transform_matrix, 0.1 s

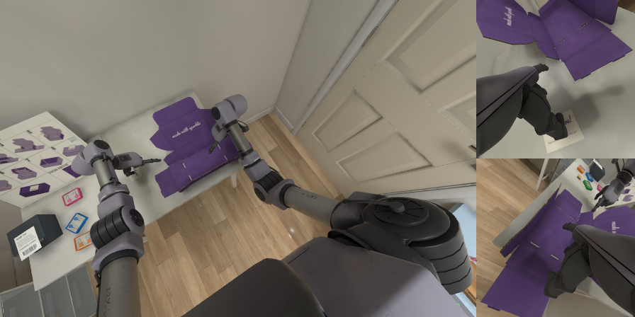R 513 -148 875, -1 -22 -98, 4 97 -22, 59, tips 16 17 109, 30 143 97, 5 40 64, -11 38 59, -27 36 54. L 615 284 828, -2 21 -98, -13 97 21, 59, tips 16 -17 108, 30 -143 97, 5 -40 64, -11 -37 58, -27 -36 54. Base. Camera 205 -27 1583, 27 -16 -95, -52 -86 0
right matrix: -0.999 0.036 -0.006 0.513 0.036 0.974 -0.222 -0.148 -0.002 -0.222 -0.975 0.875; gripper: 0.059; thumb: 0.016 0.017 0.109; index: 0.030 0.143 0.097; middle: 0.005 0.040 0.064; ring: -0.011 0.038 0.059; little: -0.027 0.036 0.054
left matrix: -0.992 -0.127 -0.020 0.615 -0.128 0.969 0.209 0.284 -0.007 0.210 -0.978 0.828; gripper: 0.059; thumb: 0.016 -0.017 0.108; index: 0.030 -0.143 0.097; middle: 0.005 -0.040 0.064; ring: -0.011 -0.037 0.058; little: -0.027 -0.036 0.054
base: 0.000 0.000 0.000

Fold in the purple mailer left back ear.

right matrix: -0.999 0.035 -0.007 0.513 0.036 0.975 -0.221 -0.148 -0.001 -0.221 -0.975 0.875; thumb: 0.015 0.018 0.108; ring: -0.011 0.038 0.060
left matrix: -0.991 -0.137 -0.013 0.618 -0.136 0.967 0.214 0.283 -0.017 0.214 -0.977 0.826; ring: -0.011 -0.038 0.059; little: -0.027 -0.037 0.055
